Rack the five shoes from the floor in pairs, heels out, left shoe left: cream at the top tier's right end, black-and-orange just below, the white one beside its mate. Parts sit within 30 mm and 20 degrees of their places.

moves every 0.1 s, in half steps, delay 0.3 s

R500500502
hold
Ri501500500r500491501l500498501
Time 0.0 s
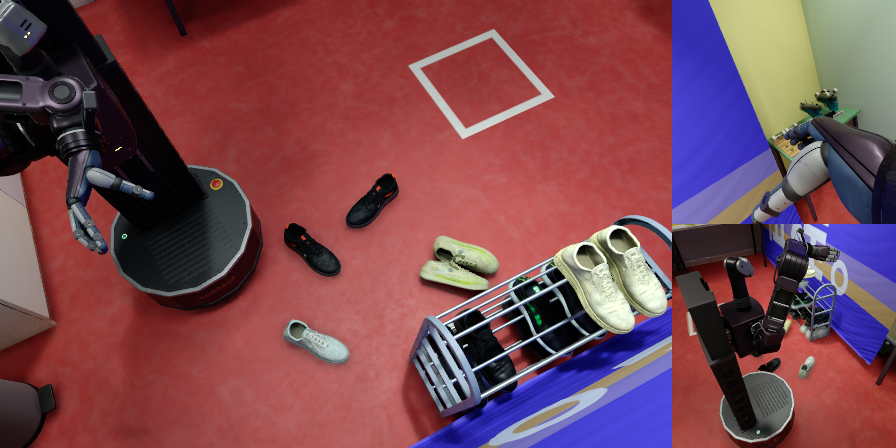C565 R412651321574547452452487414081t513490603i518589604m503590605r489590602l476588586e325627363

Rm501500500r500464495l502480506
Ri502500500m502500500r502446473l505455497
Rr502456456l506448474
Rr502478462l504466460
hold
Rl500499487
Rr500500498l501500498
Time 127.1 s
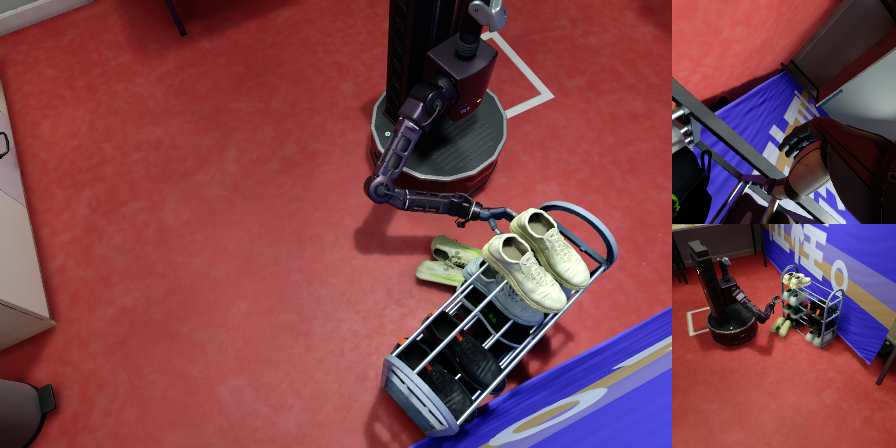C565 R618856398549496413587500549038t513514605i518565605m504565605r490567602l477568592e513834432

R505500493
hold
hold
hold
Rt500505500i500495500m500495500r500495500l500497500
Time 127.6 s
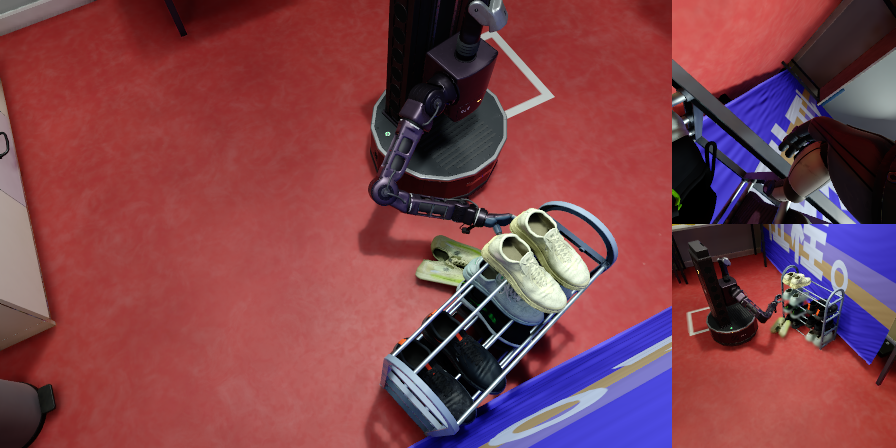C565 R621856393549496413587500549040t513513604i518566605m504565605r490567602l477568592e516835431

hold
Rt500505500i500495500m500495500r500495500l500497500
Rt500504500i500495500m500495500r500495500l500497500
Rt500504500i500495500m500495500r500495500l500497500
Rt500504500i500495500m500495500r500495500l500497500
Rt500504500i500495500m500495500r500495500l500496500
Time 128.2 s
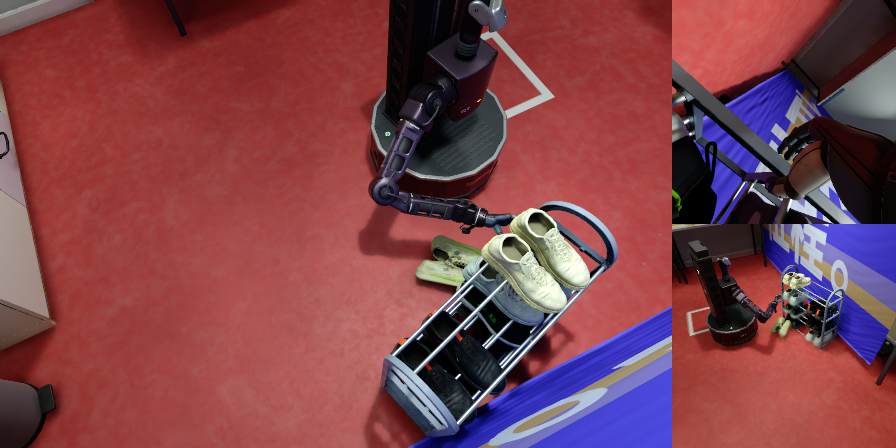C565 R621856392549496413587500549030t513518605i518560605m504560605r490561602l477565592e516835431

Rt500504500i500495500m500495500r500495500l500496500
Rt500504500i500495500m500495500r500495500l500496500
Rt500504500i500499500m500500499r500494500l500495500
Rt500505500r500494500l500495500
Rt500505500i500501500r500499499l500494500
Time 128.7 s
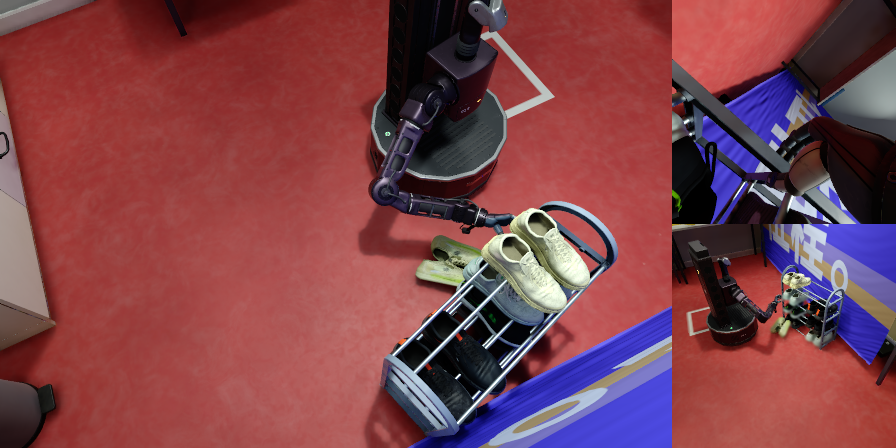C565 R621856393549497413587500549018t513523605i518554606m504554606r490554602l477559592e516835431

Rt500506499i500495499m500498500r500497499l500493500
Rt502519492i499487496m500494498r500495498
Rt504531484i499480492m500490496r500494498
Rt504534481i499479491m500489496r501492497
Ri499479491m500489496l500498500
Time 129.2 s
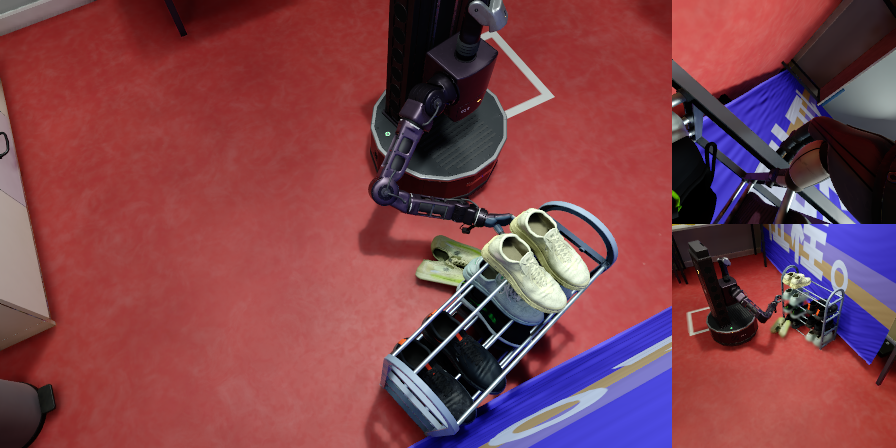C565 R621856393549496413587500549013t513527605i518553606m504554605r489552603l477551592e516835431

hold
hold
Rt504534481
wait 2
R504500500500502500500
R508500497
R514500497500504500500
R516500497
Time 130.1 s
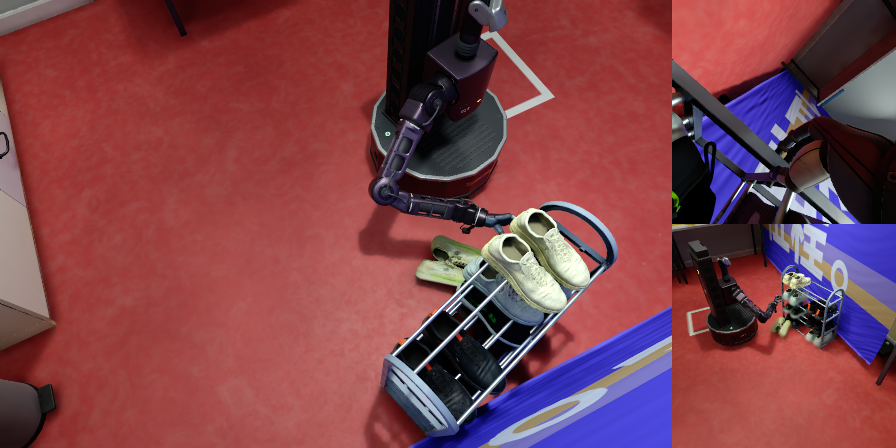C565 R621856393550496413587500550010t513529604i520551605m503552605r490551603l477547592e516835431

R516500497
R516500497500502500500
R518500496
R518500498500502500500
R518500498500502500500t504536480m501493497r500496498
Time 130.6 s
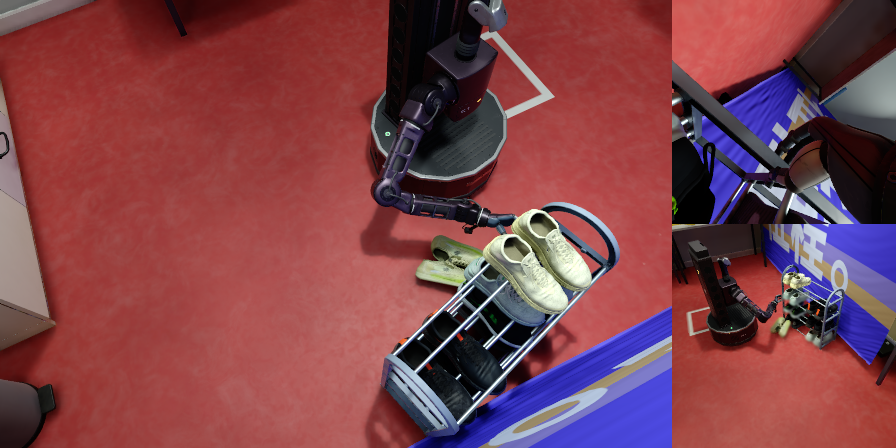C565 R623856392548496412588500548010t513527605i520550605m503550604r490550602l477547592e518836430

R518500498
R518500498500502500500
R516500501500502502500
R516500501
R518500500500502500500
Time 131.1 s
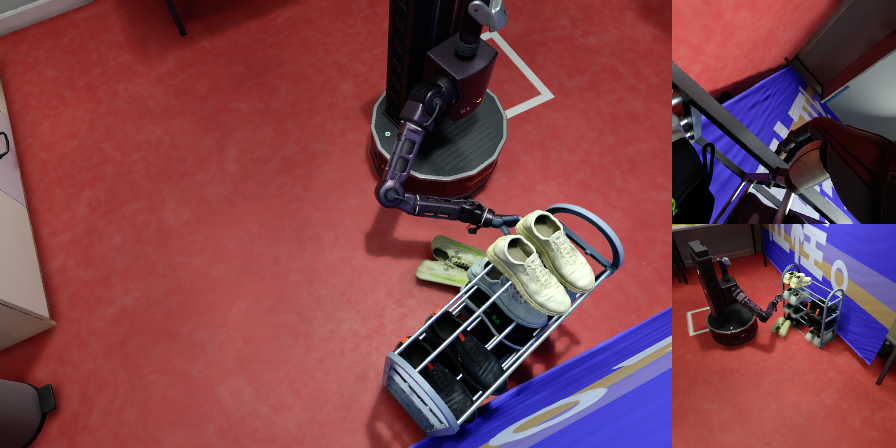C565 R626856391546496411589500546010t514527605i520549605m504550604r490549602l477547592e521837429

R520502500
R518500500500502500500
R518500500
R518500500
R518500500500502500500
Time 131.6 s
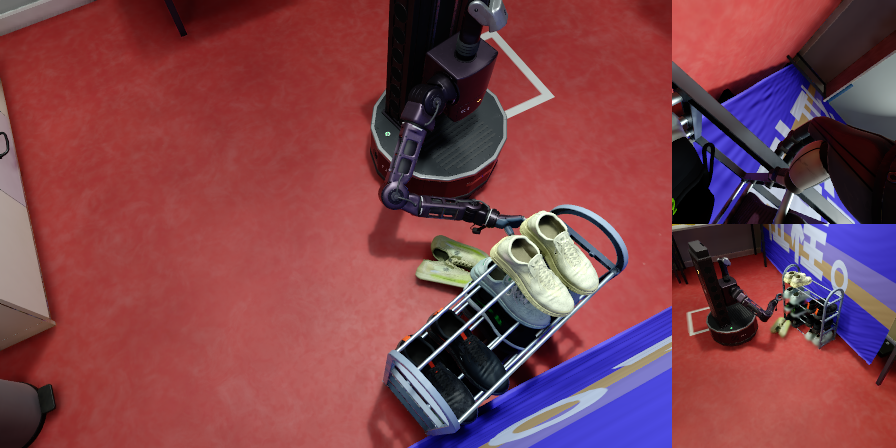C565 R629856390544496410590500544010t514527605i520549605m504550604r490549602l477547592e525839428

R518500500
R518500500500502500500
R518500500
R518500500500502500500
R518500500i496481491r501497499
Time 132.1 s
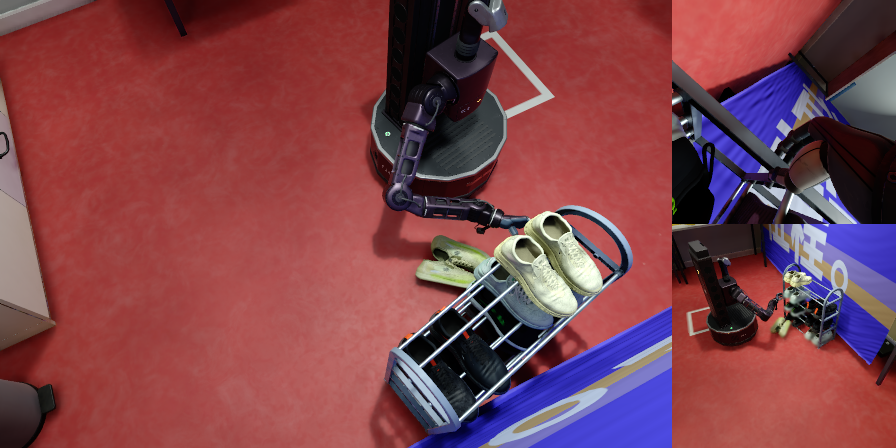C565 R632856389543496410590500543010t514527605i520549605m504550604r490549602l477547592e528839427

R518500500
R518500500500502500500
R516500501
R512500501
hold
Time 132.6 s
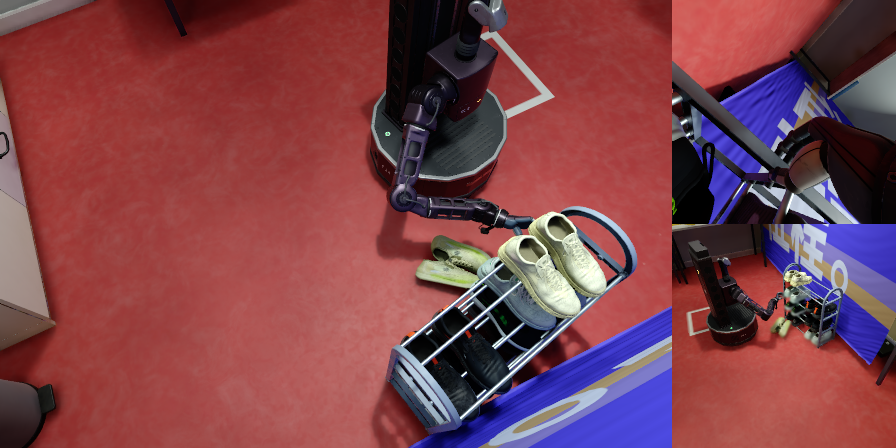C565 R635856389541496409591500541010t514527605i520549605m504550604r490550602l477547592e531840427

Rt504537479r500497499
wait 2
R516500501500500502500e515496493
R526502500500502502500e525498492
R532502497500504500500
R532500499
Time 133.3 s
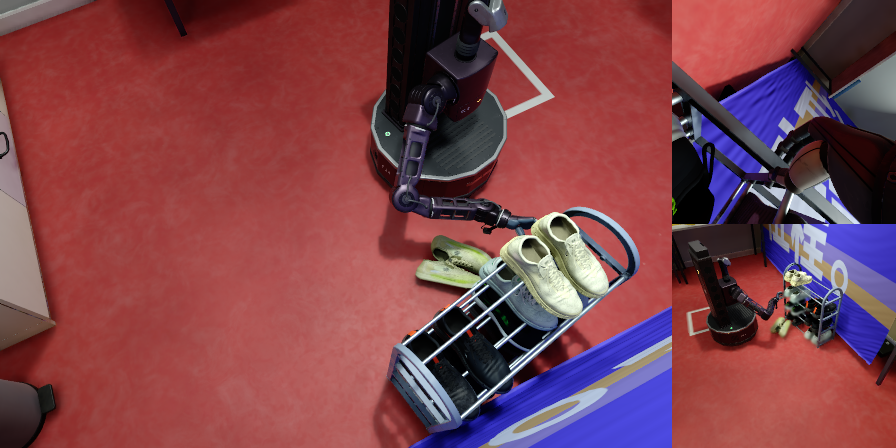C565 R636856388540496409592500540010t514527605i520549605m504550604r490550602l477547592e533841427

R532500499500502500500
R534500499500502500500
R532502499500504500500
R532500499
R532500499502504502500
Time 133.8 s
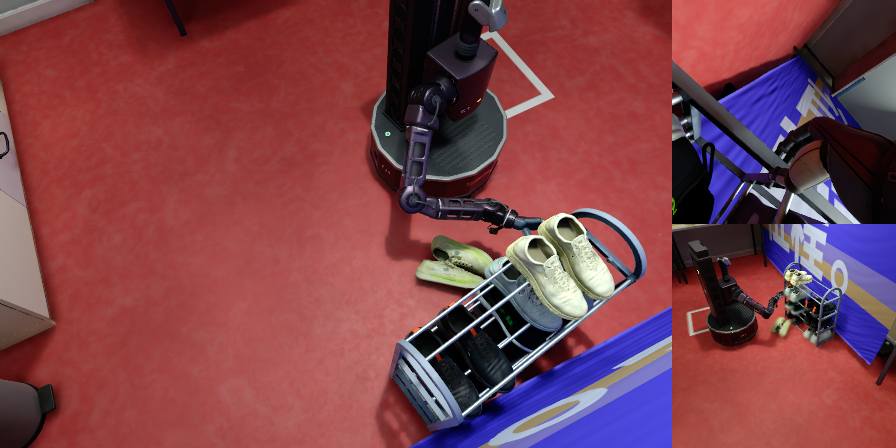C565 R642856387538496408593500538010t514527605i520549605m504550604r490550602l477547592e539841425

R534502497
R534502499500504500500
R532502499t505537479i497480490m500492496
R532502499500502500500
R532500499500502502500
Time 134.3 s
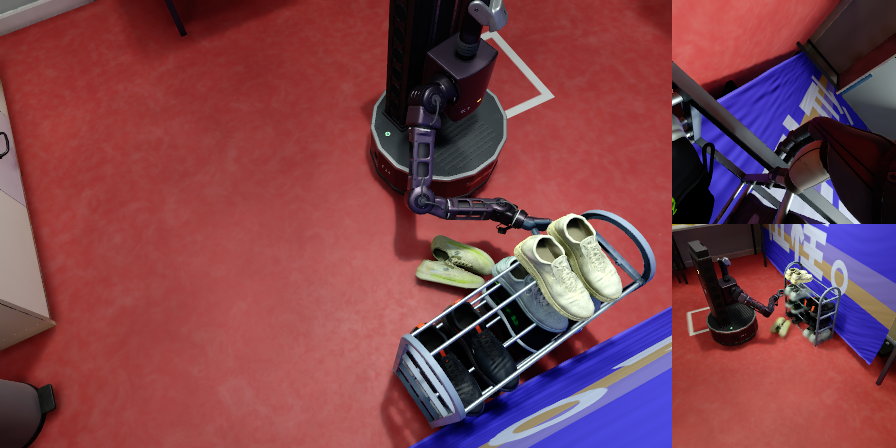C565 R648856386535497406594500535010t514527605i520549605m504550604r490550602l477547592e546842425

R532498499500504500500i501484493
R532498499500504500500
R532498499
R534500499500502500500i498481491r500498500
R534502499500502500500
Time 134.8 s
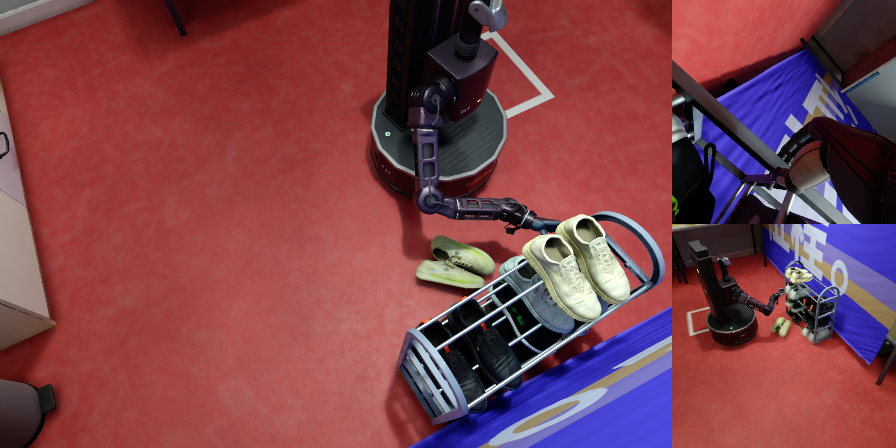C565 R654856384532496405595501532010t513527604i516549605m504550604r490550602l477547592e553843425

R534502499502504500500
R532502499i496480490r500497499
R532502499500504500500
R532502499
R532500499500504500500i500484493r500496499
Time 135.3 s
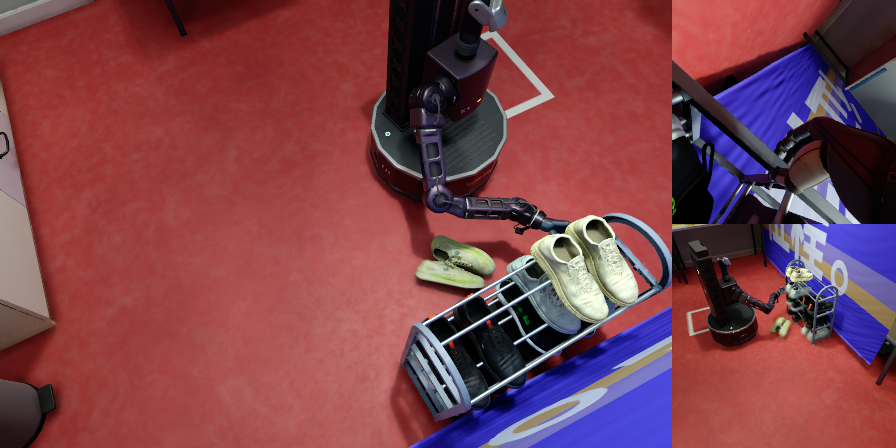C565 R661856383529496404596500529010t514526605i522549605m504550604r490550602l477547592e561844426

R532498499e536492503
R532498499502502500500i502485494
R532498499500502500500
R528498499
R522500502500502500500i500483493
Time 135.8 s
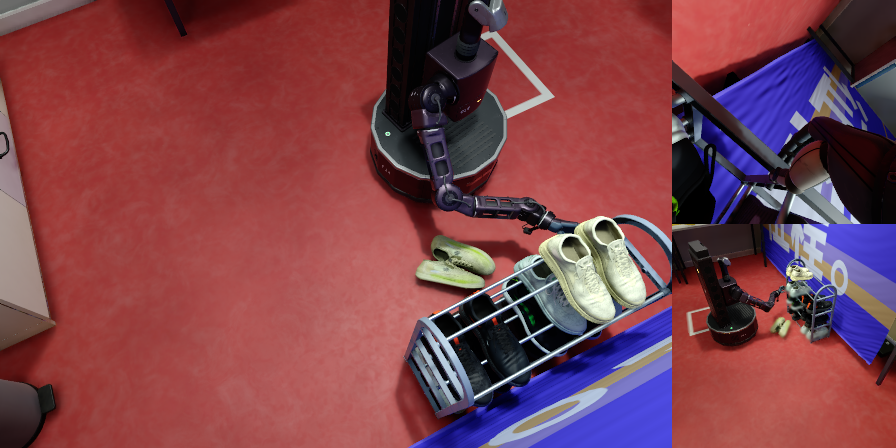C565 R667856382525497403597500525010t512527604i514549605m504550604r489550602l477547592e568844428

R514500503
hold
Ri503486494r501495499
hold
hold
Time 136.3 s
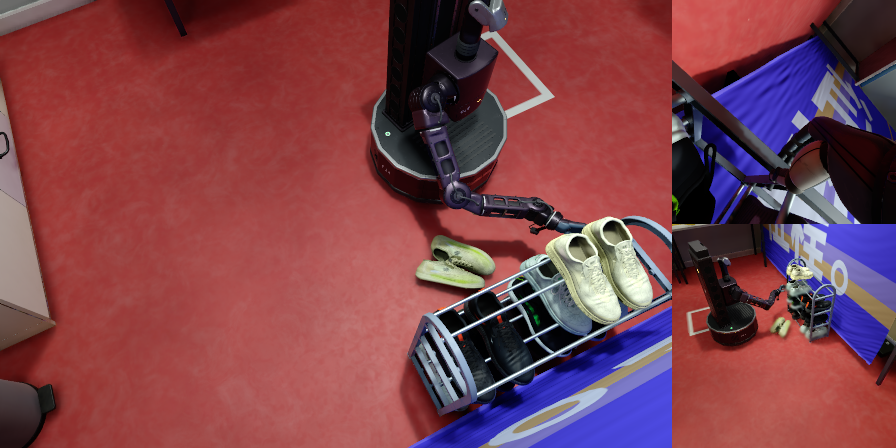C565 R671856381523497403597501523010t512527604i513549605m504550604r489550603l477547592e574843429

R505498506t503521492i501492497m500496498r500498499
R503500506t499500500i499500500m499500500r499500500
R501500506t500498500i498502500m500502500r500502500l500502500
Rt500496500i498504500m500504500r500504500l500505500
Rt501491499i499511500m500510500r500512499l499514500
R500498504t501485499i500515500m500514501r500517499l499518500
R497498516t500488500i502512501m500511501r500513499l500515500
R493500533t500498500i502503500m501504500r500504500l501506499
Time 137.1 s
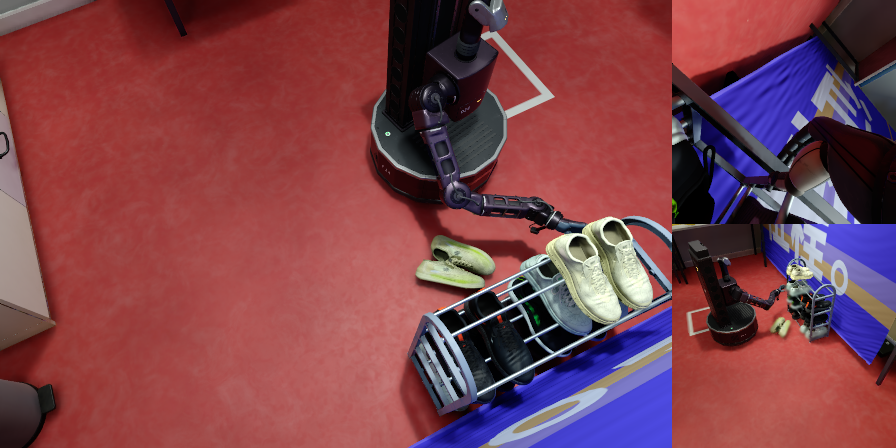C565 R672856381524497403597501524018t512522605i513552605m503553604r490552603l477550592e574843429

R488500547t500491500i501511500m500512500r500511500l501512499
R485500558i503511500m500511500
R482500570
R481502582l500502499
R483502576t500499500e485520511
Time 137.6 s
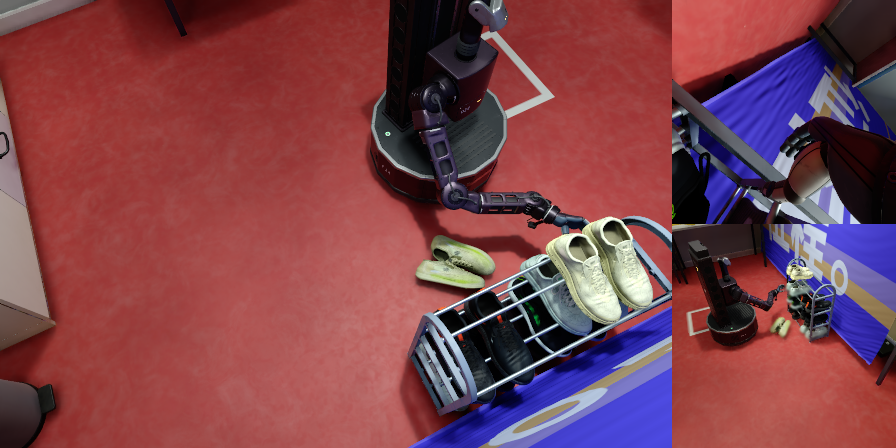C565 R670856388524497403597500524048t513509605i515569605m503569605r489570603l477572592e572844429

R487502559e491514509
R493500535
Rl499503499
hold
hold
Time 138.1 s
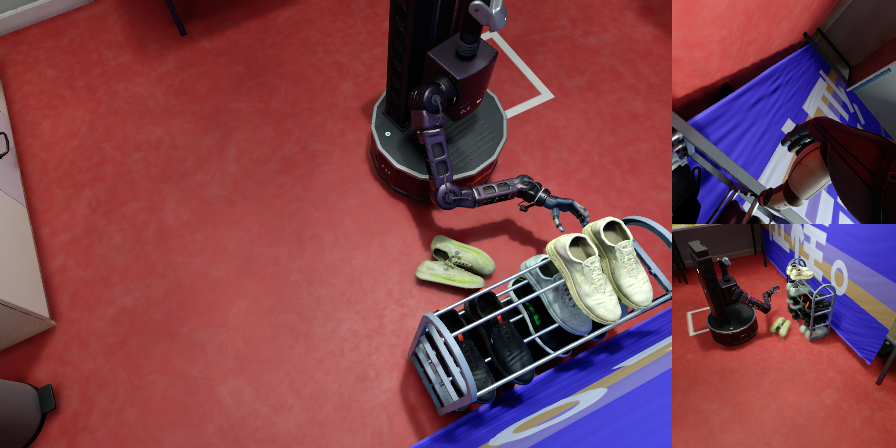C565 R666857404524497403597500524060t513503604i518576605m503575605r489576602l478574592e568849432

hold
Rt500499500i500502500m500501500r500499500
Rt500495500i501507500m501505500r500486497l500497501
Rt500490500i502511500m501509501r501468485l503473498
Rt500488499i502511499m502512500r502461465l506457481
Rm502510500r502472458l505464463
Rm501506499l502483462
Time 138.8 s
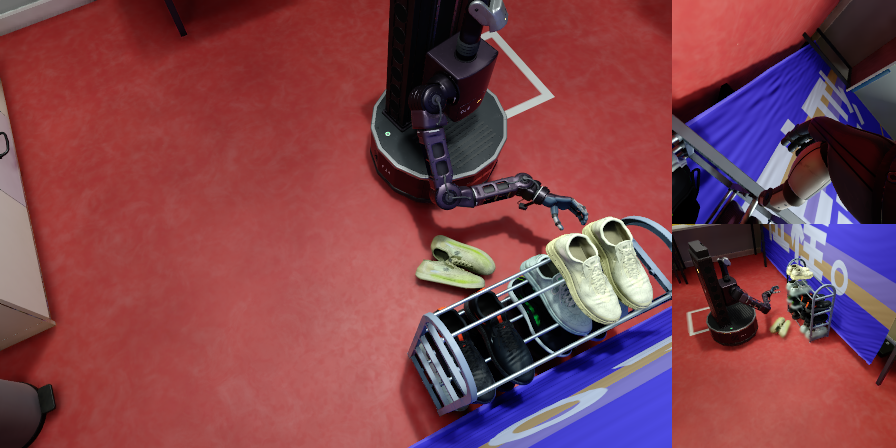C565 R666857404524497403597500524063t512502604i518578605m503577605r489573602l477575592e567849432

Rl500499478
Rr500500496l499502492
R496500500t500505501i500495501m500494500l500501496
R484502499504504496500t500511501i500488501m500487500
R468506499509510493500t500513501i500487501m500487500
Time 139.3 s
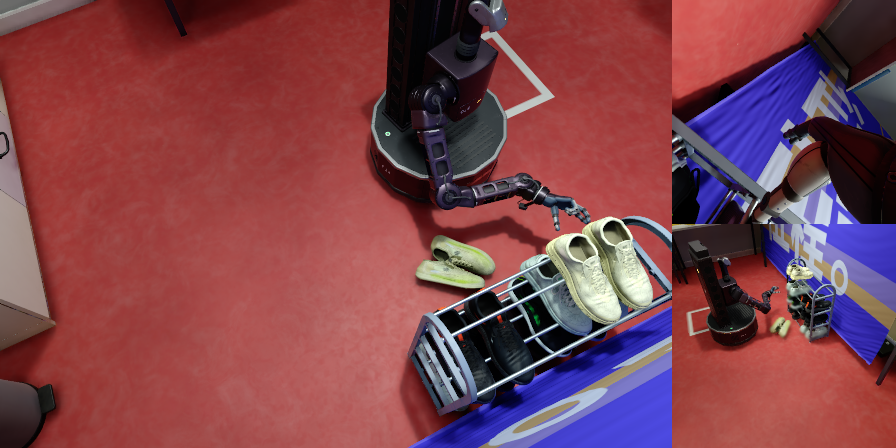C565 R666857404524497403597500524081t512490603i520589604m505590605r492533557l482532554e567849432

R448510499517518488500t500512500i500489500m500488500
R432514498521522486500t500511500i500490500m500488500
R421516497525526486500t500512500i500489500m500488500
R419516495525528484500t500506500i500491500m500495500
R419516493525528484500t500504500i500495500m500495500e453514512
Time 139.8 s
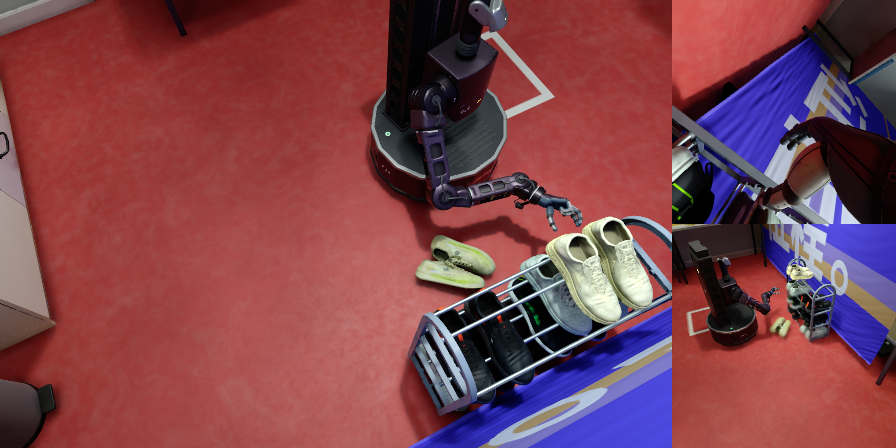C565 R660858404518502402598495518060t513503605i520575606m505576605r492533556l482533550e564851433

R419520489525528484500t500499500i500499500m500499500e451514514
R420522485527526484500t501509499i500496499m500494499r500500499l500500499e452522526
R422526481527528484500t500503500i500499500m500499500l501500500e452534544
R426528477525528484500t501511498i500494499m500495499r500500499l500500499e456532548
R425530471525528486500t500498500i500502500m500501500l500500501e462528546
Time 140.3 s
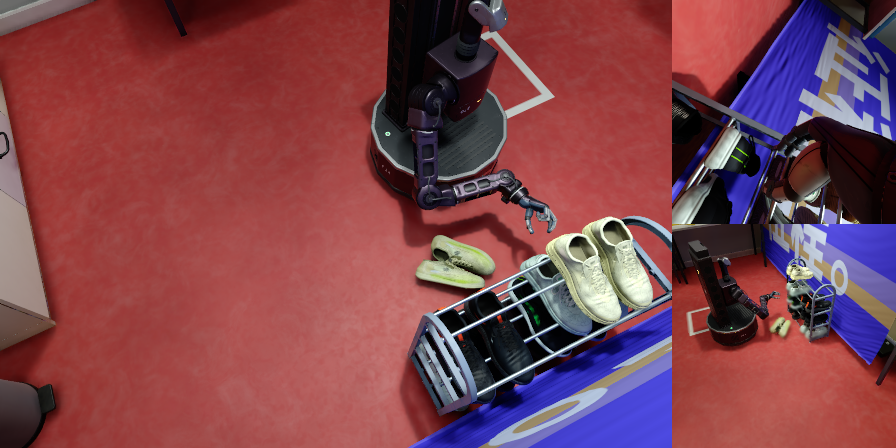C565 R641863403499521402598481495040t513512605i520564606m505565605r492533556l482533550e552856437

R427534464525528486500i500502500e465522539
R430536460527528484500t499495501e468514529
R432540458527528484500e469504515
R434540456525526484500m500501501r500500501
R436538458523524486500
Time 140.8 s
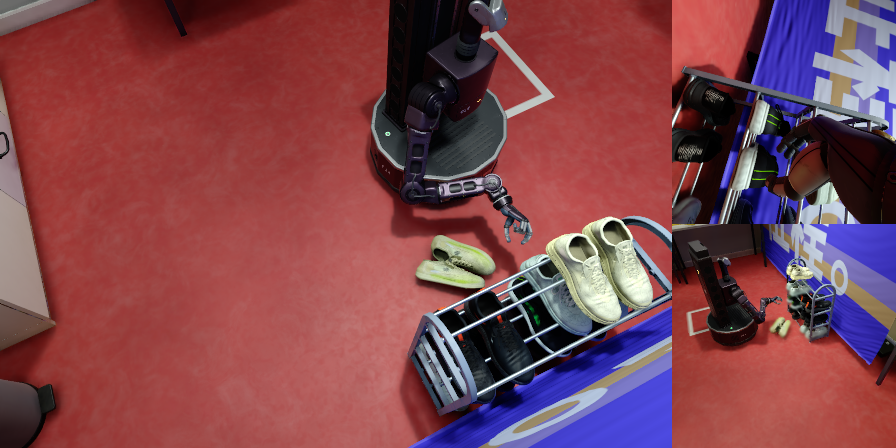C565 R622870397482543412591473468032t513517604i520562605m505562605r492533555l482533550e542862446

R442534461521524486500
R453528468517520490500
R466520477513514493500
R483510487508508495500
hold
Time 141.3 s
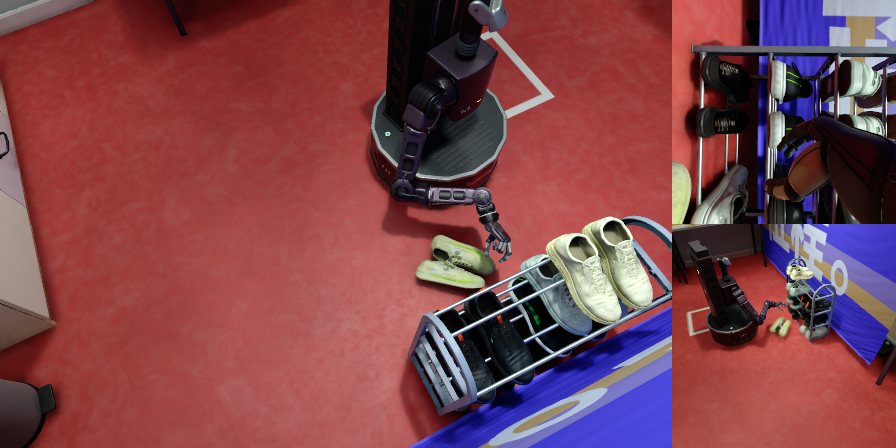C565 R606880387472562427578471445036t512515605i520564605m505564606r492533556l482533551e535862449

R500500500
hold
hold
B498498501
B494494505
B488488512
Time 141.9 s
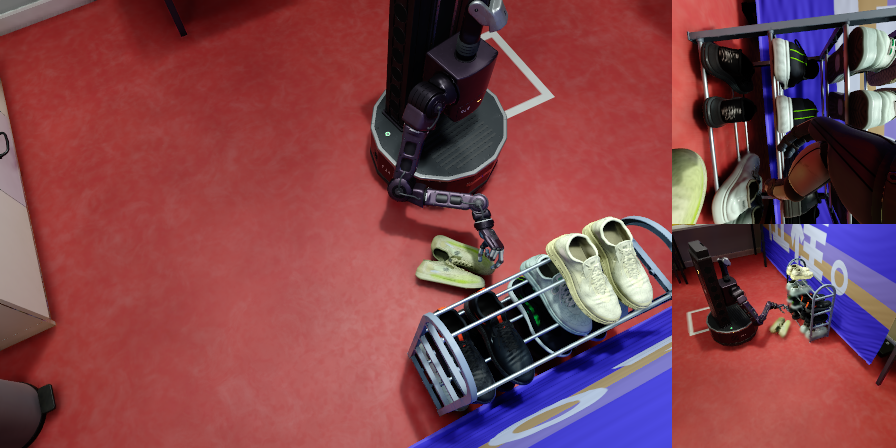C565 R602883384470568433573472438036t512515605i520564605m505564606r492533556l482533551e534862449

B481482519
B474476525
B468471530
B463465535
B459460540
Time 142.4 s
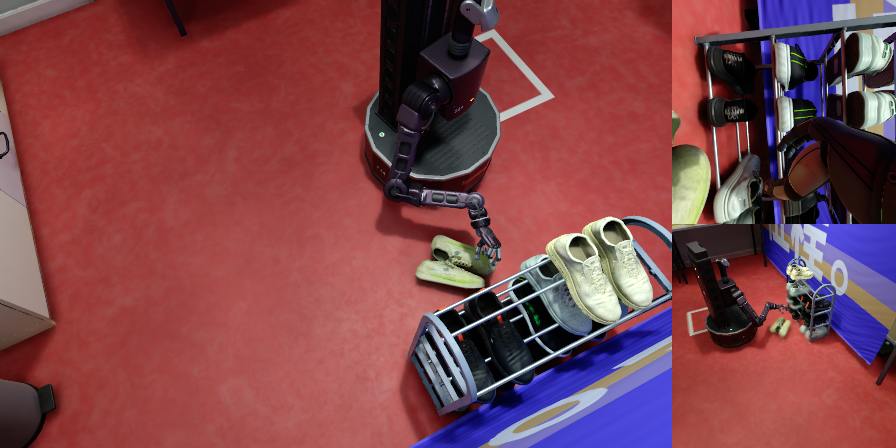C565 R600883387472568432575472441036t512515605i520564605m505564606r492533556l482533551e530862448

B455456544
B452453548
B449450550
B448449551
B447448551
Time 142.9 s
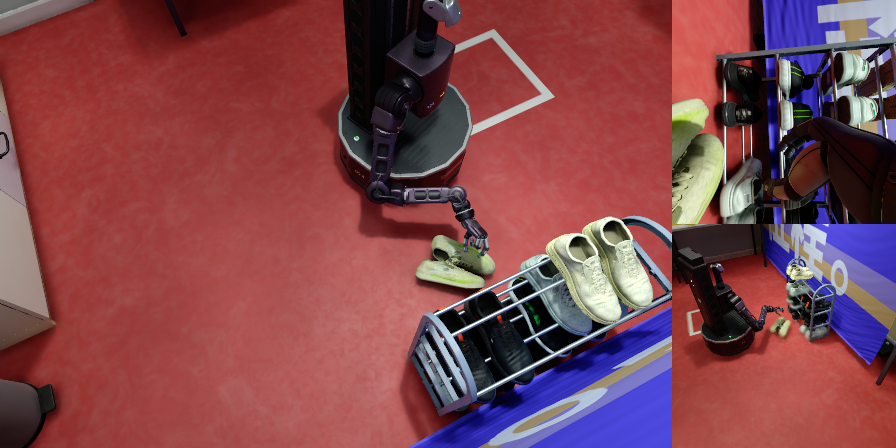C565 R591883395482568429583472452036t512515605i520564605m505564606r492533556l482533551e514862447

B447448552
B449449550
B451451549
B454454546
B456458543
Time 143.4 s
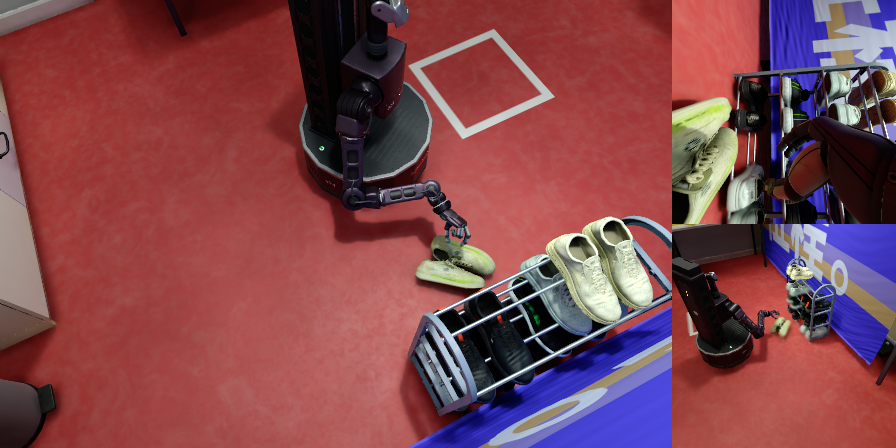C565 R577883405495568427590472468036t512515605i520564605m505564606r492533556l482533551e492862442

B460462539
B465467534
B471472529
B477478522
B483484516
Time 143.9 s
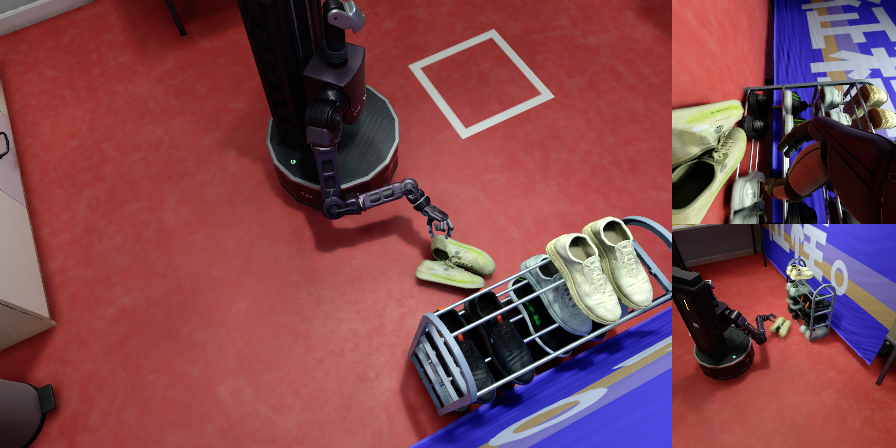C565 R564883411507568427594472482036t512515605i520564605m505564606r492533556l482533551e474862434

B490491509
B496497504
B498500500
hold
hold
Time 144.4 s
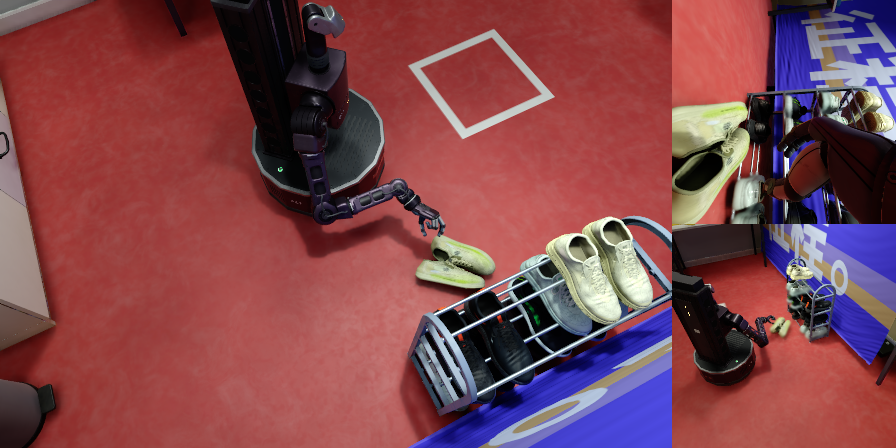C565 R559883413511568428595471488036t512515605i520564605m505564606r492533556l482533551e466862429

hold
R500518500
R498540498
R498566498
R498580498500502500500
R498586498
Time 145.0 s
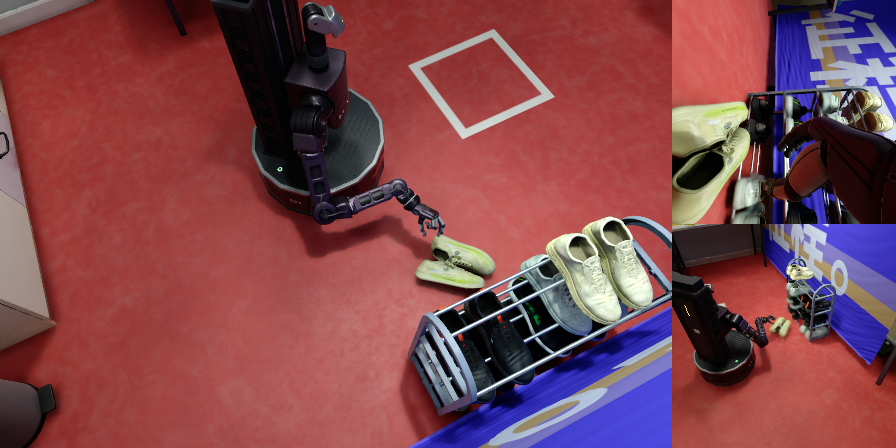C565 R558884413511568427595472488036t512515605i520564605m505564606r492533556l482533551e466862430

R496582498
R496564496
R498544498500500502500
R500524498
R500512500
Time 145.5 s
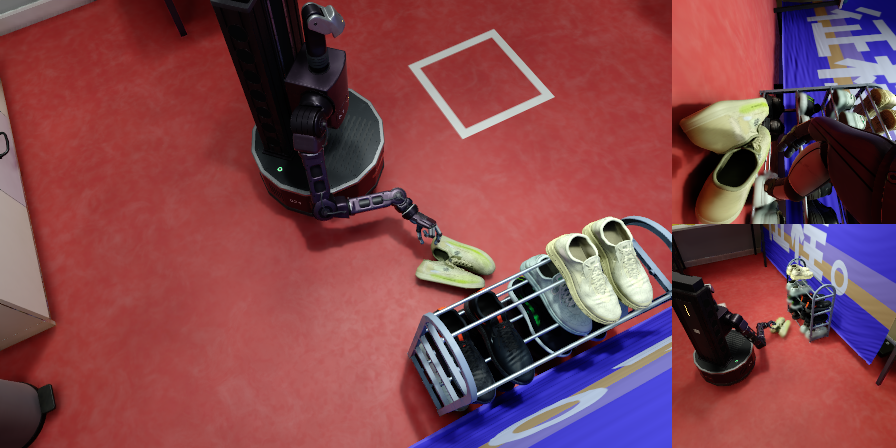C565 R558902412510568427595472487036t512515605i520564605m505564606r492533556l482533551e465866436

hold
hold
R500500500
hold
hold
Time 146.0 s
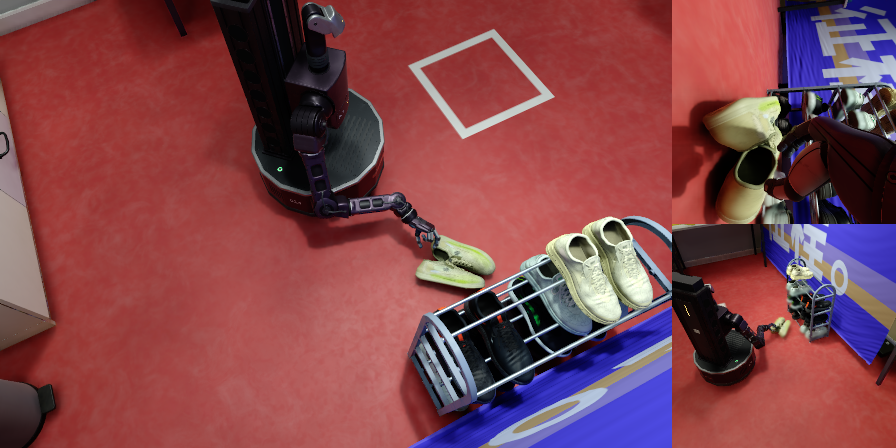C565 R557908412510568427595473487036t512515605i520564605m505564606r492533556l482533551e466867438

R499514486494502501500
R497532470490504503500e514498499
R498550458484504505500
R500554456482502506500t500506500i500495500m500494500
R497552462484500505500
R489542469488500505500i500495500m500494500
R484532475492500505500t500505500i500495500m500494500
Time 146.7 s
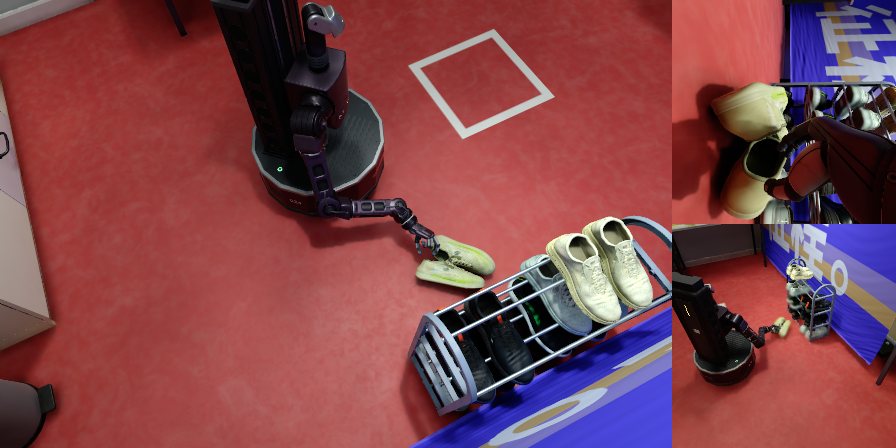C565 R557915406507563423596474487036t512515605i520564605m505564606r492533556l482533551e468867438

R482524480494502503500t500499500i500495500m500494500
R487514487t500499500i500495500m500494500
Ri500495500m500494500
Ri500495500m500494500
R500500500m500494500
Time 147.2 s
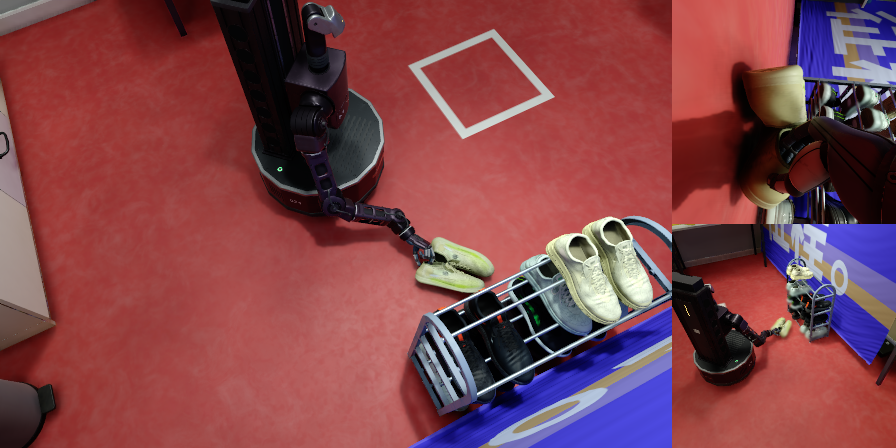C565 R554923399504557418596476488021t512521605i520556605m505554606r492533556l482533551e472867440

Ri500500499m500494500
Rm500494500
Rt501511497i499494498m500496497r500500499l501500499
Rt502524493i498487497m499492494r500500498l501500498
Rt504534485i497481493m499488490r500500497
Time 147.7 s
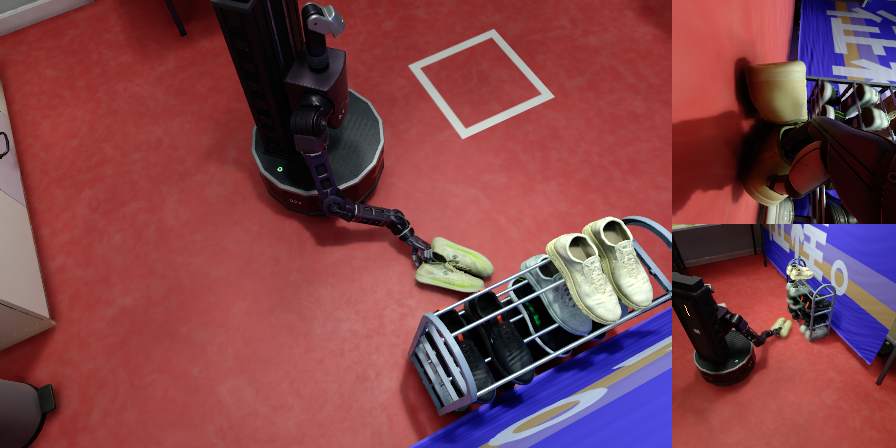C565 R554923399504557418596476488017t512520605i520553605m505545606r492533556l482533551e472867440

Rl501500498
Rt503529486m499488492r500500497l500500498
Rt503529485i500485493m500486491
Rt503530484i500484493m499484490r500500498l500500498
Rt503531484r500500498l500500498
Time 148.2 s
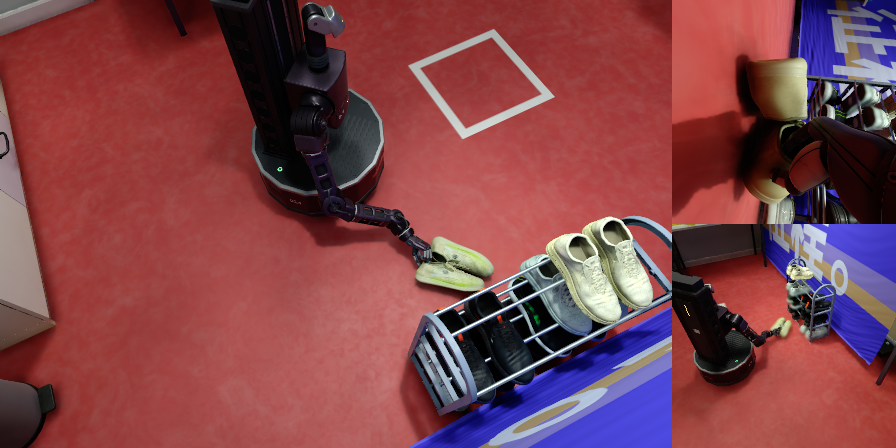C565 R554924399504557418596476488004t513528603i517547604m504542603r492533553l483533548e472867440

hold
Rt501531484r500500498l500501498
hold
hold
Rt501529484m498484489r500501499l500501498
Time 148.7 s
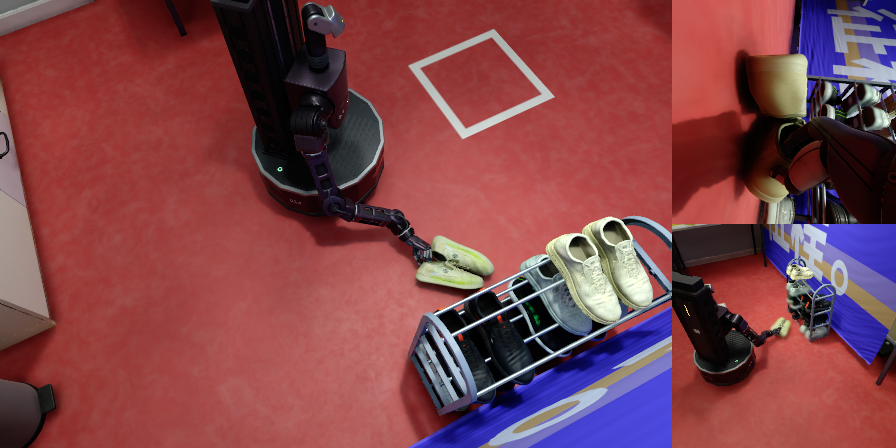C565 R554923399504557418596476488002t515530603i518546604m505542604r492533550l482533546e472867440

hold
hold
hold
Rt500529484r500501499
hold
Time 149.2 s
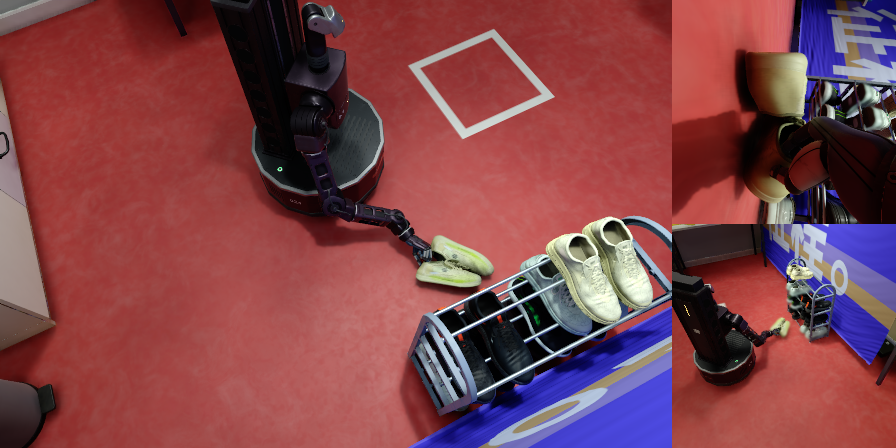C565 R554923399504557418596476488001t514530603i518546604m505542604r492534548l482535543e472867440

hold
hold
hold
Rr499501499
R500498498502498498500
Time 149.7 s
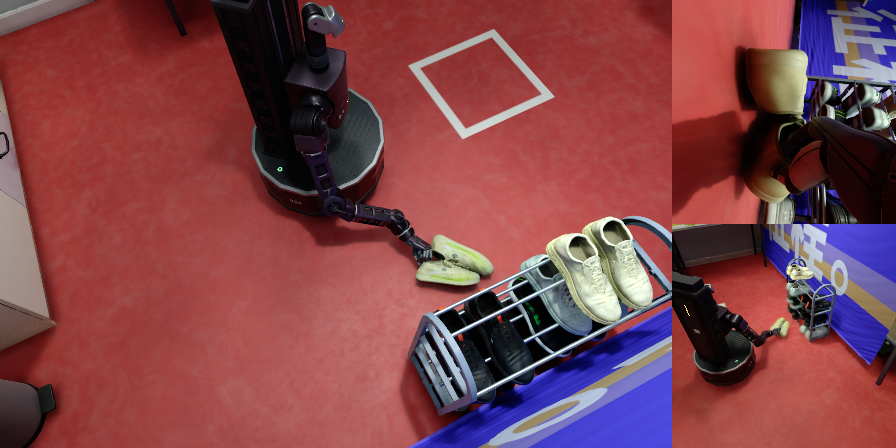C565 R554923399504557418596476488001t514530603i518545604m505541604r492535547l482535543e472867440

R497494494510498495500
R495492490519498492500
R493488487525496492500
R492486483529496489500
R492486483531496489500t499529484
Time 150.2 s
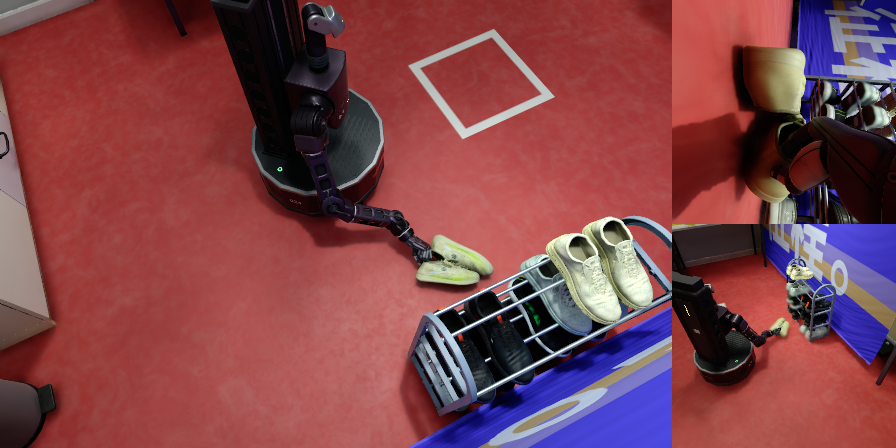C565 R554923398505560420596475487001t514530603i518545604m505541604r491536547l482535543e472867439

R494486482533496487500
R494484482533496487500
R492482481533496487500
R490480479535496485500
R490478477539496484500
